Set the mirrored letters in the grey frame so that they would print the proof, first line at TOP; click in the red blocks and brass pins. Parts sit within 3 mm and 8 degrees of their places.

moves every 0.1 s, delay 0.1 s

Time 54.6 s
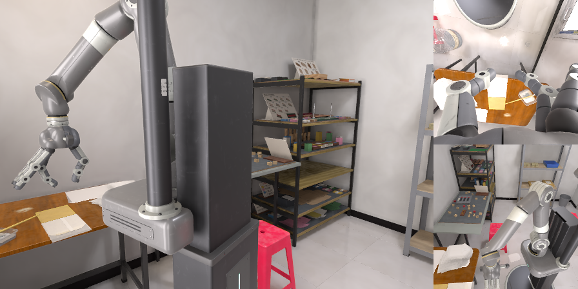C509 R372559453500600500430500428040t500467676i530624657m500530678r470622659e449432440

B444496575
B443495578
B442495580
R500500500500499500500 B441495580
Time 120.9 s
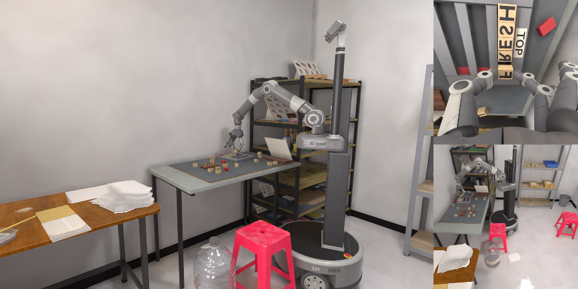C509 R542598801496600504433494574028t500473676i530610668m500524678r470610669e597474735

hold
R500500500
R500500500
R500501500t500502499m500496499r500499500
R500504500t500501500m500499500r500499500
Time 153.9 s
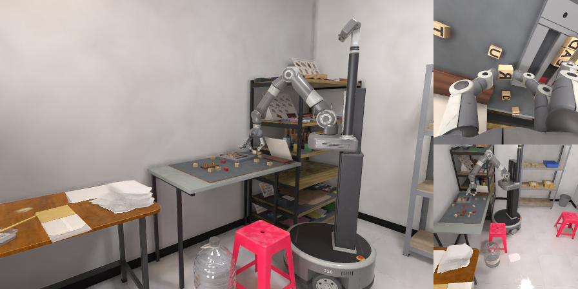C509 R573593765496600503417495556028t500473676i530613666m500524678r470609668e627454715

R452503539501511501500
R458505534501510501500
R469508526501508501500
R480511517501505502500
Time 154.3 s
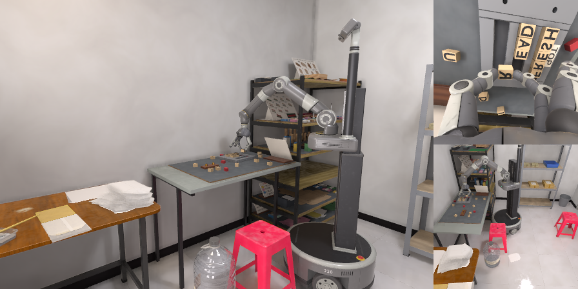C509 R552594782497600504428495570028t500473676i530613666m500524678r470609668e614470722

R491509508
R497505503
hold
hold
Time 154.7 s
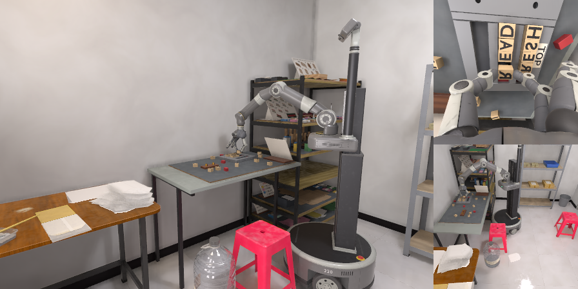C509 R546598786496600505432494573028t500473676i530613666m500524678r470609668e610477725

hold
R500505499500500500500t500503499i500502499m500496499
R500510499t500501500i500501500m500499500
R500513499
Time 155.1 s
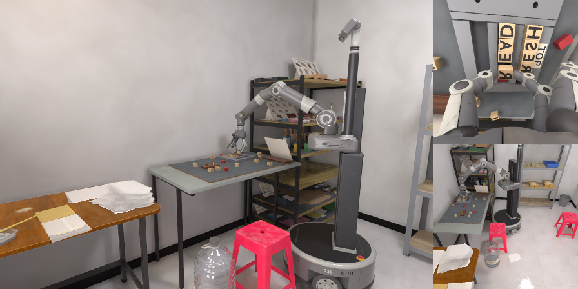C509 R546600786495600505432493573028t500473676i530614666m500525678r470609668e610478726

R500512499m500499500
R499510499t500501500
R498507499
R499503499
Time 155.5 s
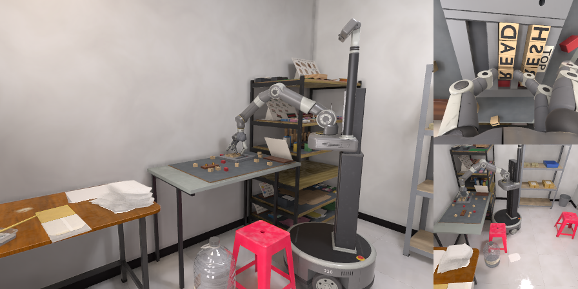C509 R546604786496600505432493573030t500472676i530613667m500525678r470609668e609480726

Ri500501499
hold
Rm500498499
Rt500498499m500502499
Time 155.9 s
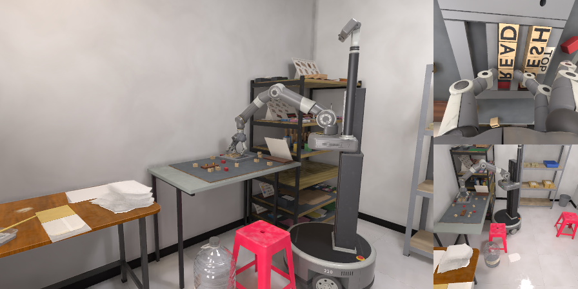C509 R546605786495600505432493573030t500472676i530611668m500525678r470609668e608480726

Rt500497499
Rt500497499
Rt500498500m500501500r500501499
R500499500i500507495r500508495
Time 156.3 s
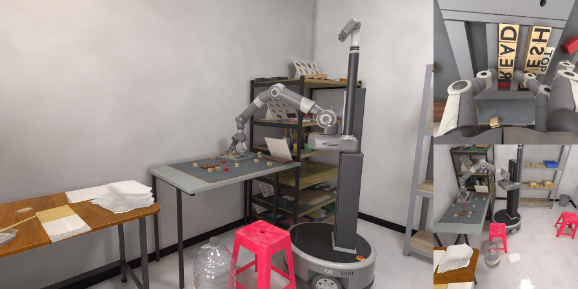C509 R546605786495600505432493573034t500470675i530610669m500527678r470609668e608480726

R500496500i500506496r500511493
R499491497500499500500i500511491r500511492
R494484483500492500500i500510492r500507494
R487480467500484500500i500508493
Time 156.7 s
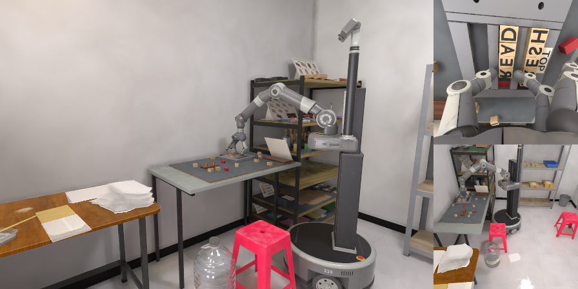C509 R545602784495600505430493571034t500469676i530618663m500527678r470621661e609479726

R481484453500477499500i500505496r500503497
R478491443500473499500
R476496438500471500500
R476496437500470500500
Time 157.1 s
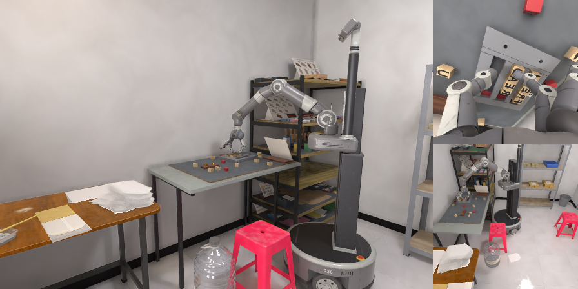C509 R536596762494600503409493541034t500469676i530624657m500527678r470624657e609472718

R477498438500470499500
R475498439499470500500
R475499438499470500500
R476499438500471500500
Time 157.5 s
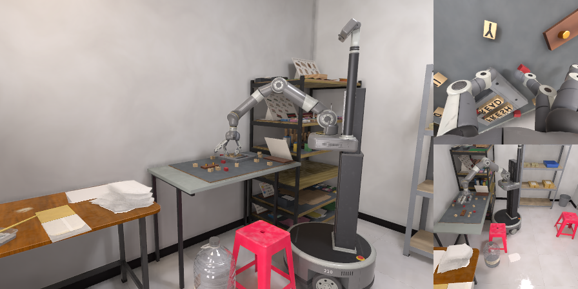C509 R525595734494600500400494495034t500469676i530624657m500527678r470624657e607470709

R476500438500471500500
R476500438500470500500
R476501439499470500500
R476501439499471500500
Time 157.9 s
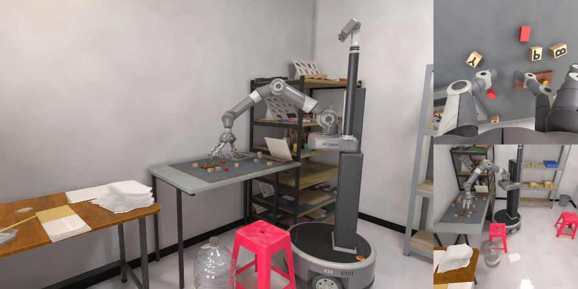C509 R513595703495600497416494446034t500469676i530624657m500527678r470624657e601476699

R478503444500473500500
R481504450500476500500
R485506463500482500500
R490507476499488501500
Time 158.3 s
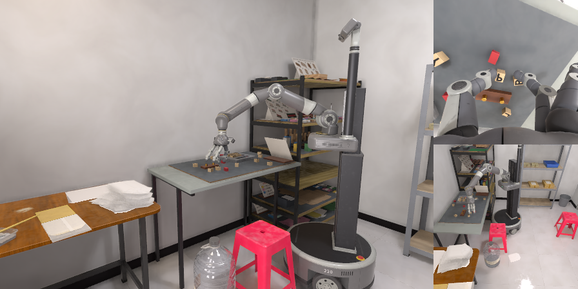C509 R504597681497600496441495419034t500469676i530624657m500527678r470624657e595485691

R495506488499494501500
R498504497
hold
hold
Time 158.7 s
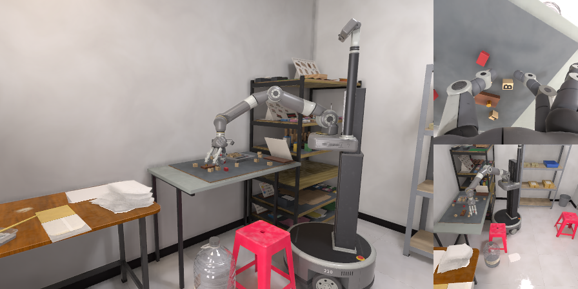C509 R503599678497600495446494416034t500469676i530624657m500527678r470624657e594488690

hold
B501500500
B510500500
R500500500 B525500500
B537500500
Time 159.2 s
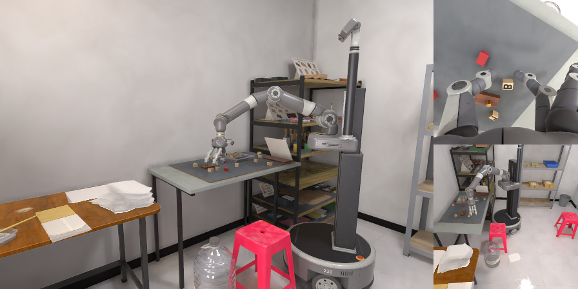C509 R502599678496600495446494416034t500469676i530624657m500527678r470624657e593487691

B538500500
B530500500
B514500500
hold
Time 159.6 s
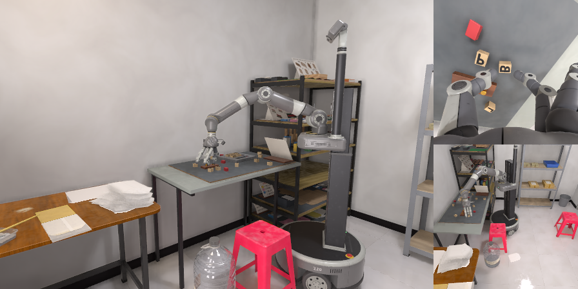C509 R487599685497600495446494416034t500469676i530624657m500527678r470624657e578487696

hold
hold
hold
hold
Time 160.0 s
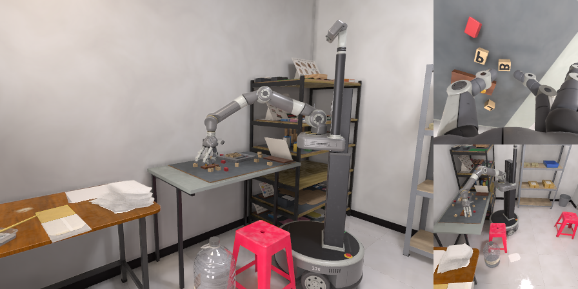C509 R487599684497600495446494416034t500469676i530624657m500527678r470624657e578487697

hold
R501507500t500498500m500504500
R501515500
R501519500
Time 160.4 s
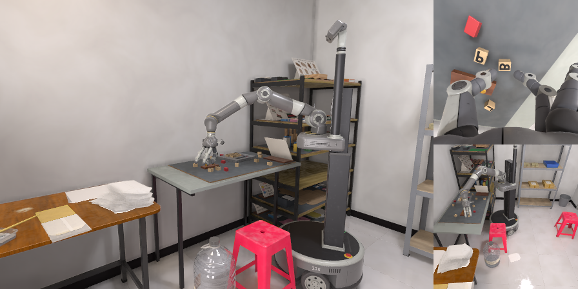C509 R487600685497600495446494416035t500469676i530624657m500528678r470624657e578488697

R500517500
R501512500t500499500
R500508500
hold
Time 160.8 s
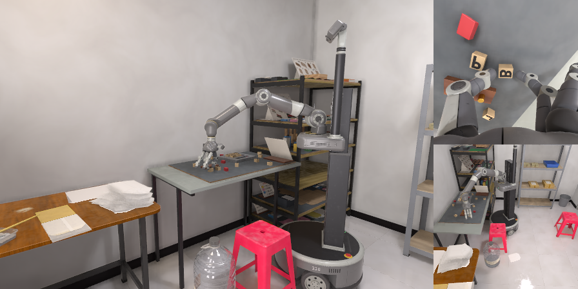C509 R487608684497600495446494416040t500468676i530624657m500531678r470624657e576492697

hold
hold
R501500500
Rt500504500m500497500
Rm500496500
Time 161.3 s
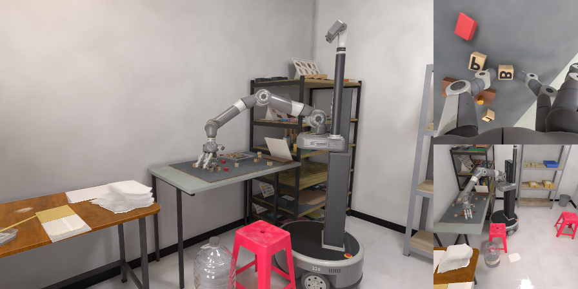C509 R487609684497600495446494416041t500467676i530624657m500531678r470624657e576492697

Rt500504500
Rt500504500m500496500
Rt500504500m500496500
Rt500504500m500496500
Rt500501500m500499500
Rt500502499i500497503m500496499r500495504
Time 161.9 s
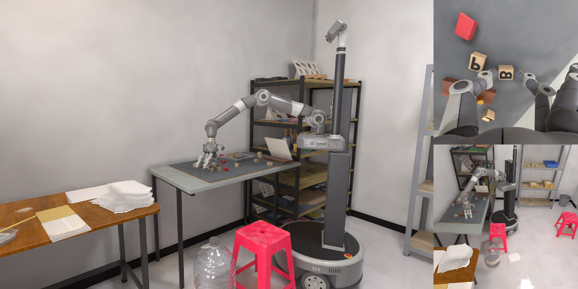C509 R487609684497600495446494416029t500473676i530624657m500526678r470624657e576492697

R500499500i500495505r500494505
R500496500t500503499i500494505m500495499r500493506
R501490502500501500500i500495504r500494505
R507480511500505500500i500497502r500493505
R514472524500511500500r500492505
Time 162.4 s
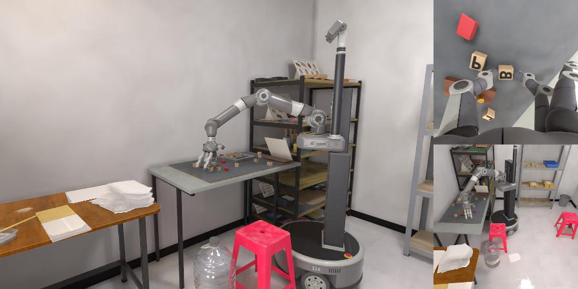C509 R487607685497600495445494417029t500473675i530616664m500525678r470617663e577491697

R523474539500519500500r500494504
R530482550500524500500
R533489554500526499500
R533492556500527499500
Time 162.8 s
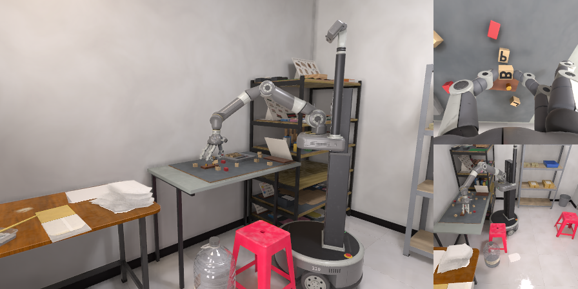C509 R499596704494600496422493438028t500473675i530611668m500525678r470610668e587472705

R533495555500527499500
R533496555500527499500
R533497556500528500500
R533498556500527500500
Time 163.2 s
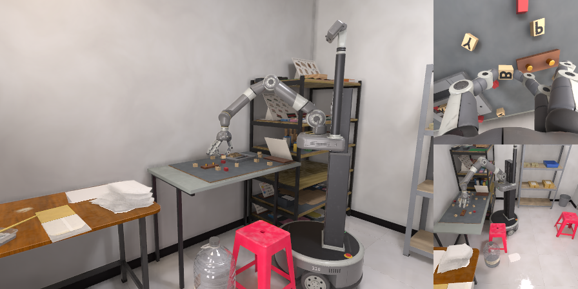C509 R512594725494600498405494470028t500473675i530611668m500525678r470609668e594466711

R533498556500527499500
R533499556500527499500
R533500555500527499500
R533500555500527500500
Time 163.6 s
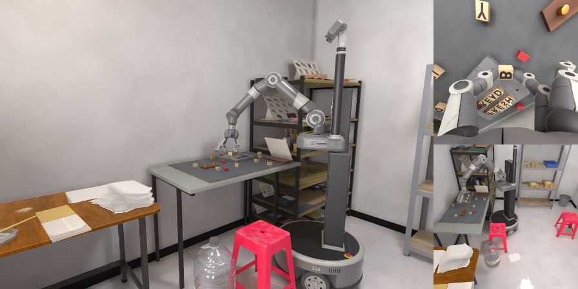C509 R527593750494600501401494513028t500473675i530611668m500525678r470609668e600461718

R532501555501527500500
R532502554501526500500
R530504550500524500500
R526505544500521500500
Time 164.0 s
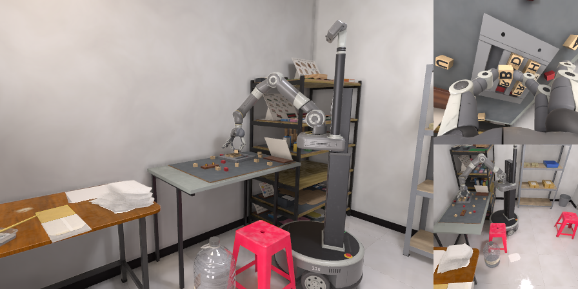C509 R541593775494600503415493552028t500473675i530611668m500525678r470609668e604461725

R519507533501516499500
R512509522501511499500
R507508511
R502505503500501500500
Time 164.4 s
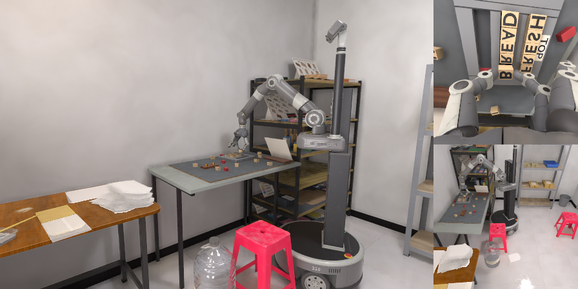C509 R551597790496600505431494573028t500473675i530611668m500525678r470609668e604464731

hold
hold
R500500500
hold
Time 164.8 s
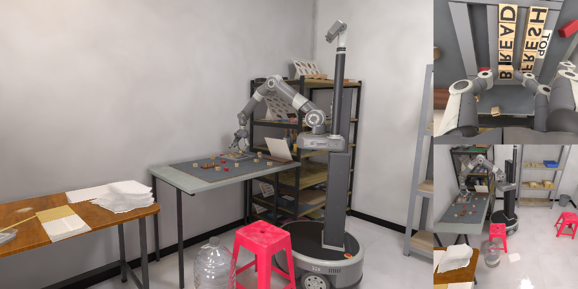C509 R551598791496600505432494573028t500473675i530611668m500525678r470609668e604465732

hold
R499505499
R499510499500500501500
R499513499
R500512499
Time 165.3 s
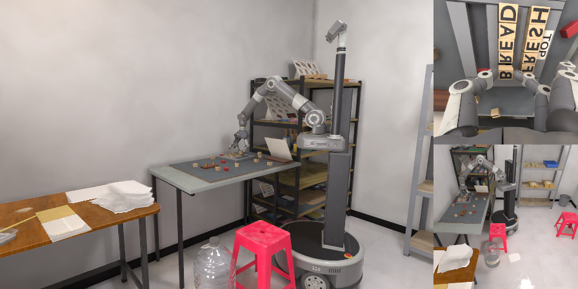C509 R551600791496600505432494573028t500473675i530611668m500525678r470609668e603466732

R499510498
R498506498
R499502499
R500500500
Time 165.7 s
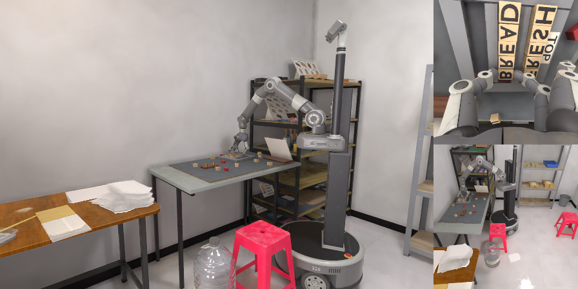C509 R550605790495600504432494573028t500473675i530611668m500525678r470609668e602468733

hold
hold
R500500500t500501500i500502498m500498499
Rt500499500i500501500m500499500
Rt500498500m500502500
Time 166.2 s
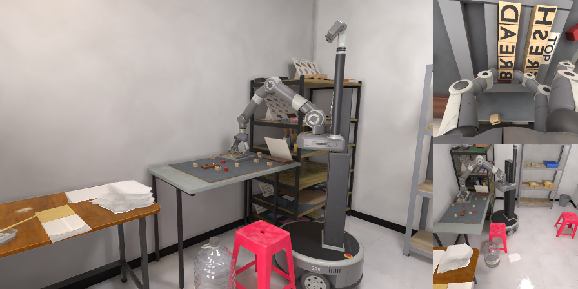C509 R550605790495600505432493573029t500473676i530610669m500525678r470609668e602468733

Rt500498500m500502500
Ri500501500m500502500
Ri500502499r500502499
R500498500t500499500i500507495m500501500r500508494
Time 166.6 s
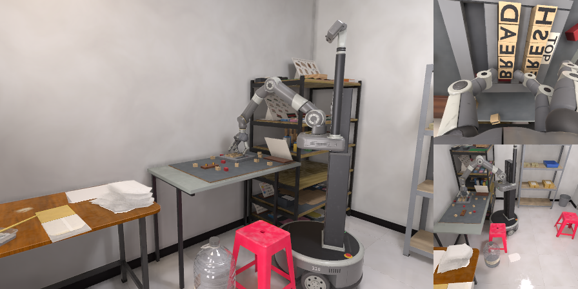C509 R550605790495600505432493573033t500471676i530612667m500527678r470609668e602468733

R500494500i500508493r500510493
R499488493500503500500r500510492
R496481480500508500500i500505496r500508494
R493480464500513500500r500505496
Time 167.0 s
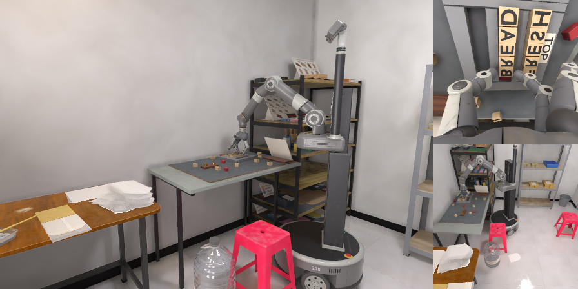C509 R550601788495600505435493576034t500470676i530616665m500528678r470620661e603466732

R490486451500517499500
R489493444500520499500i500505495r500501499
R488497442500521500500i500505496
R488498442500521500500i500505496
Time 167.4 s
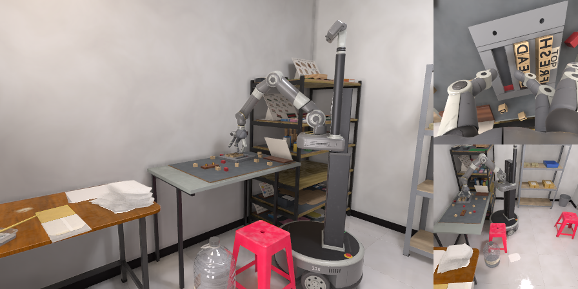C509 R545596763497600506462493592034t500470676i530620661m500528678r470624657e601458711

R488499443500521499500e492498455
R488501442499521499500i500503497e493501455
R488502442499521500500e496502458
R489502445500520500500e497503462
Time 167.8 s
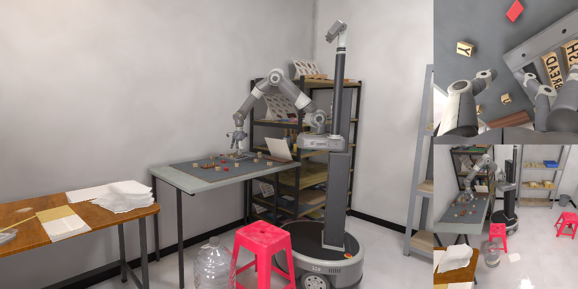C509 R539596737499600506494494600034t500470676i530624657m500528678r470624657e598458692

R490503450500518500500e497504466
R492506460500515500500
R494509472500510500500
R497509484499505500500
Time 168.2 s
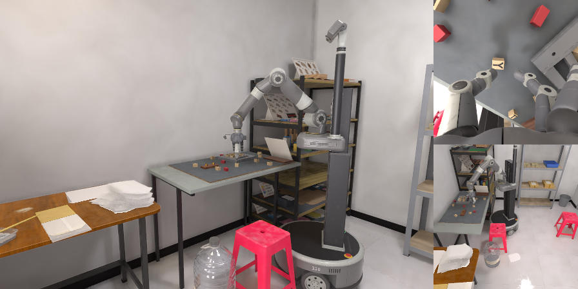C509 R536597720501600507516493599034t500470676i530625657m500528678r470624657e597459681

R498506494499502500500
R500503500
hold
R500500500
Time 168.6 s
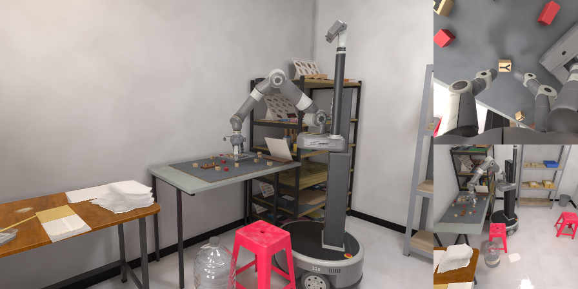C509 R535600717501600506519494598034t500470676i530625657m500528678r470624657e596461678

hold
hold
R500507500t500497500m500503500
R500513500
R500516500
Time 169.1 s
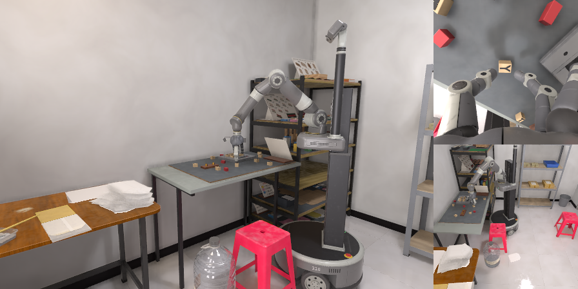C509 R535602717501600506519494598037t500469676i530625657m500529678r470624657e595462678

R500515500
R500512500
R500508500
hold
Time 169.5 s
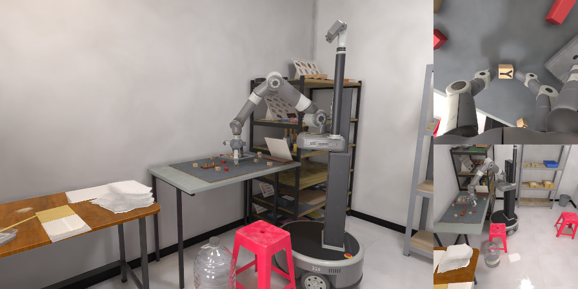C509 R535608717501600506519494598040t500467676i530625657m500531678r470624657e592466679

hold
R500500501
hold
R500500500
hold
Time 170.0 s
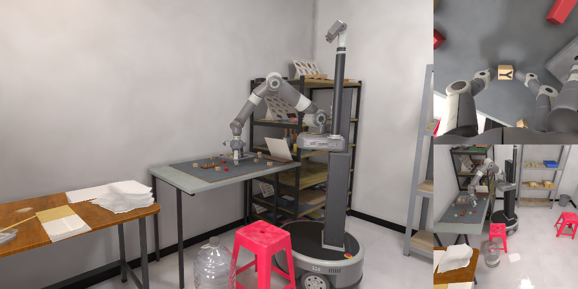C509 R535609717501600506519494598040t500467676i530625657m500531678r470624657e592466679

Rt500505500m500495500
hold
Rt500505500m500495500
Rt500505500m500495500
Rt500502499i500499501m500496499r500499501
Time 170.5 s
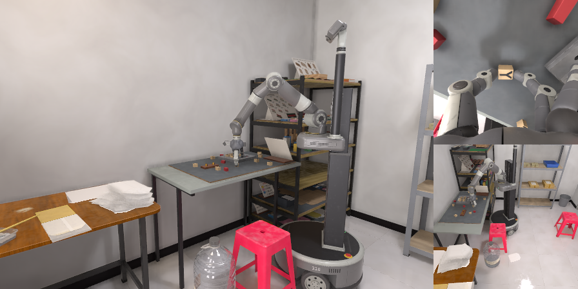C509 R535609717501600506519494598031t500472676i530625657m500526678r470624657e592466679

Rt500503499i500493506m500495498r500494505
R500498500t500503499m500494498r500493506
R500494500t500504499i500492506r500492506
R501484505500497500500i500493505r500492506
R502471512500493500500i500493505r500493505
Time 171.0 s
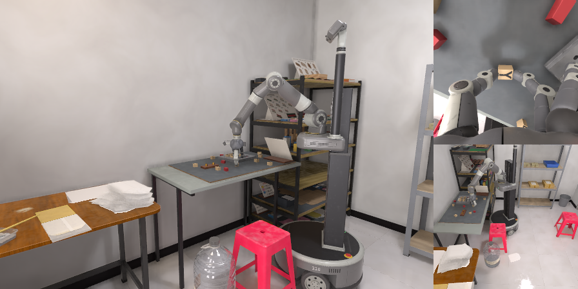C509 R535607717501600506519494598028t500473676i530618663m500524678r470618663e592466679

R503467526500485500500i500494504r500494504
R506474544500474500500
R507484557500467499500
R508492562500465499500
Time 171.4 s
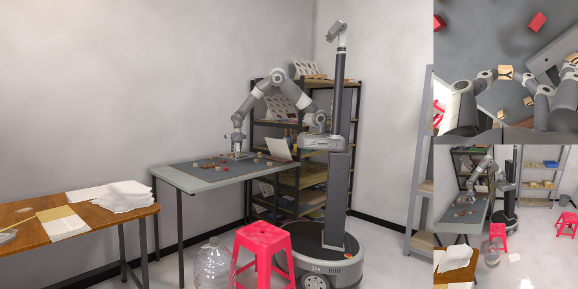C509 R537595729499600506494494600028t500473676i530610668m500524678r470610668e598458687

R507498559500466500500
R507502553500469500500
R506506543500475500500
R504511529500483500500
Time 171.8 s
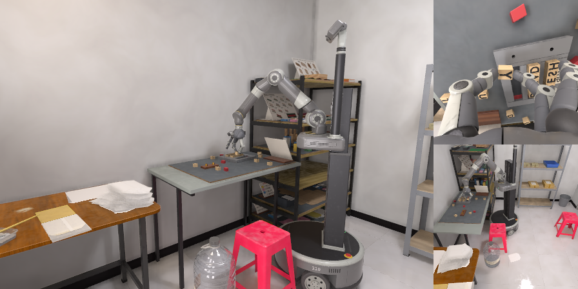C509 R540594755497600505446494584028t500473676i530610668m500524678r470610668e601457708

R502511515500491500500
R500508505
R500504501
hold
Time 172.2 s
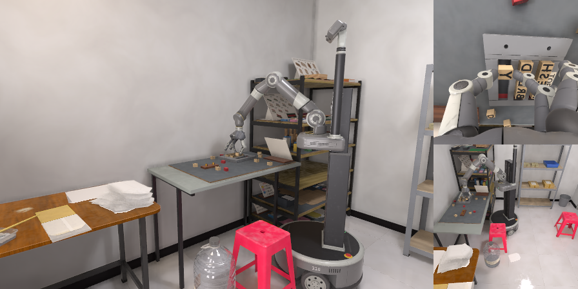C509 R541598763496600504432494573028t500473676i530610668m500524678r470610668e600461716

hold
hold
R499505498500499501500
R499510498
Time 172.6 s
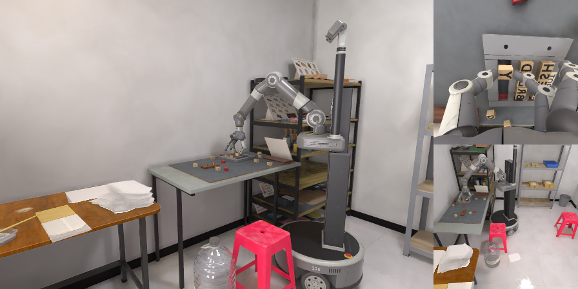C509 R541598763496600504432494573028t500473676i530610668m500524678r470610668e600461716

R500512499
R499512499
R499509499
R499506500
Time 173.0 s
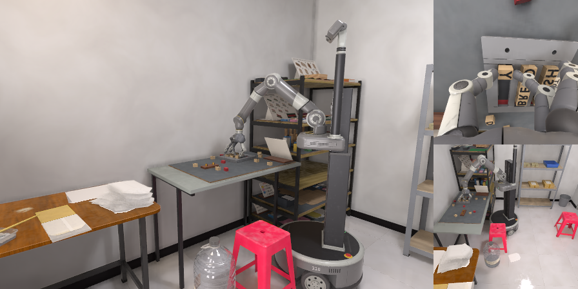C509 R541604762495600504432494573028t500473676i530610668m500524678r470610668e598463717

R500503500
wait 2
Rt500503499m500497499
Rt500501500m500499500
Rt500499500m500501500
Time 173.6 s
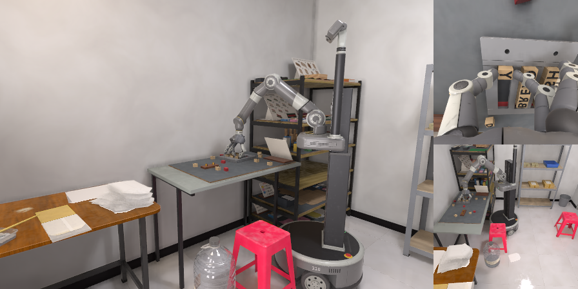C509 R541605762495600504432494573028t500473676i530610668m500524678r470610668e597464718

Rt500498500m500502500
Rt500498500
hold
R500499500i500503498m500501500r500503498
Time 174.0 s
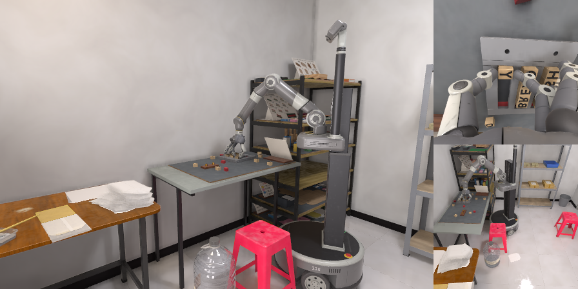C509 R541605762495600504432494573032t500471676i530610668m500526678r470610668e597464718

R500496500t500499500i500509494r500509494
R498491498i500511492m500501500r500512492
R487484492499502501500i500510492r500510492
R473480486497505503500i500507495r500506495
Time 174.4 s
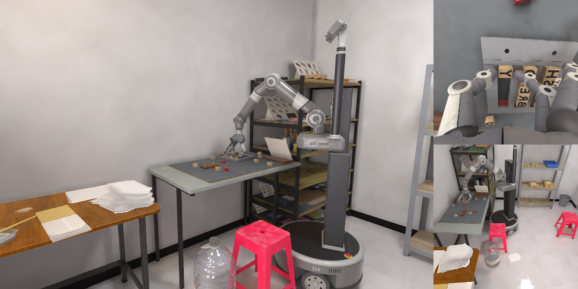C509 R540603762495600504432494573034t500470676i530617663m500527678r470618663e598463717

R460484478496508504500r500504496
R451491473496509505500i500502498
R447496470495509506500i500501499
R446497470495510507500r500505496
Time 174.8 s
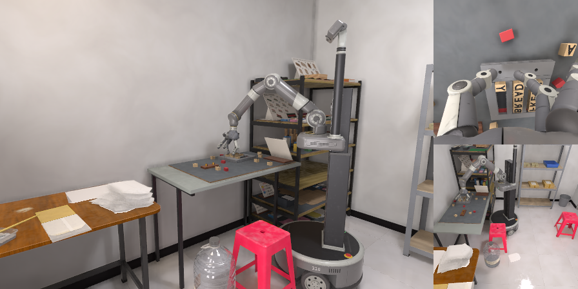C509 R524596753490599500441494580034t500470676i530624658m500528678r470621660e595464713

R446498471496510508500
R446499470496510508500r500504497
R447500470496510508500
R447501470496510509500
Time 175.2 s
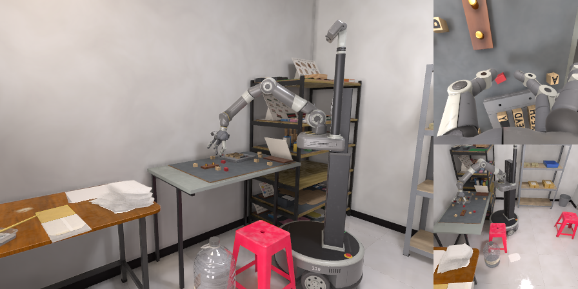C509 R499595740479598496454494589034t500470676i530624657m500528678r470625656e588472708

R447502470497510509500
R448502471498510509500
R451503472498509508500
R457505476498508507500
